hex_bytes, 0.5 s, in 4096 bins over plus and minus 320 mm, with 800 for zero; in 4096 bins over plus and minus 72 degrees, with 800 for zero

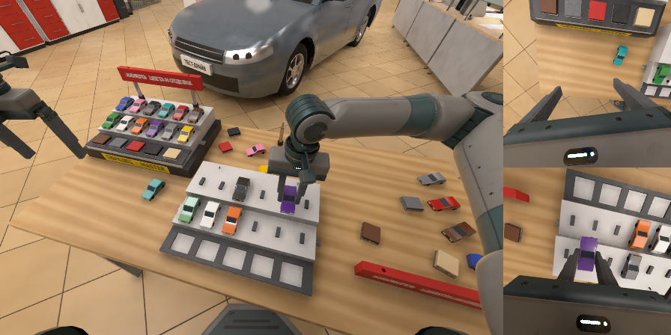R 105 465 303, 1 100 0, -98 1 20, 37. L -519 358 372, 0 100 0, 100 0 0, 128. Base. Head 0 48. Camera 596, 0 75 67, 100 0 0

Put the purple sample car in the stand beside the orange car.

9179639248007FD841FFF800800800800800800000800800800800800
